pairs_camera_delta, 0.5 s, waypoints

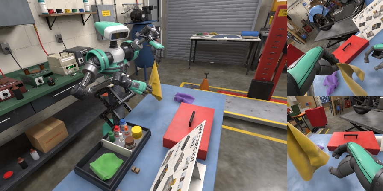R 19 -40 990, 40 26 88, 87 20 -45, 33, tips 15 23 125, 23 71 125, 7 70 125, -10 40 66, -21 40 59. L 91 -229 1004, 6 95 31, -72 -18 67, 0, tips 15 -42 125, 25 -50 125, 7 -51 127, -10 -43 56, -22 -41 51. Base. Camera 663, -5 -87 -49

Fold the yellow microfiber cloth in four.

R: position x=-8 y=+35 z=+24 rotation rx=+2.1 ry=+0.5 rz=-1.1 thumb thumb_x=+0 thumb_y=+0 thumb_z=+0 index index_x=+0 index_y=+0 index_z=+0 middle middle_x=+0 middle_y=+0 middle_z=+0 ring ring_x=+0 ring_y=+0 ring_z=+0 little little_x=+0 little_y=+0 little_z=+0 | L: position x=-1 y=+0 z=+1 rotation rx=-0.6 ry=-0.1 rz=+0.5 grip=+1 thumb thumb_x=+3 thumb_y=-30 thumb_z=-14 index index_x=-5 index_y=+12 index_z=-6 middle middle_x=-3 middle_y=+18 middle_z=-10 ring ring_x=+0 ring_y=+0 ring_z=+0 little little_x=+1 little_y=+0 little_z=+0 | base forward=+0 left=+1 turn_left=+0.0
